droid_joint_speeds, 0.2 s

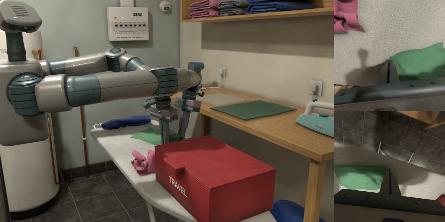R joints 95 20 -102 67 -73 92 37, 686 -136 917, -22 0 -98, 15 -99 -3, 3. L joints 101 -6 -109 77 -80 76 -82, 601 -136 894, 7 7 -100, -30 95 4, 4. Torso joints 665. Base. Camera 38 -1261 1369, 44 86 -25, 89 -46 -2

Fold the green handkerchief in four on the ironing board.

[0.02, 0.04, 0.02, 0.09, 0.01, -0.03, 0.04, 0.97, 0.04, 0.03, 0.04, 0.06, 0.02, 0.01, -0.02, 0.98, 0.000, 0.000, 0.000, 0.00]
